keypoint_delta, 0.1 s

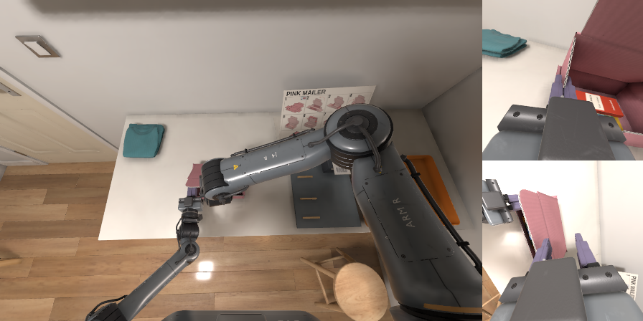R -110 666 209, -24 83 51, -1 -53 85, 48. L -219 831 210, -4 16 99, 100 -5 5, 6. Base. Head 0 69. Camera 933, 0 93 36, 100 0 0

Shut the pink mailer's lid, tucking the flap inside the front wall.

R501506496500500500500500500 L501500500493502500505501501 B500500500
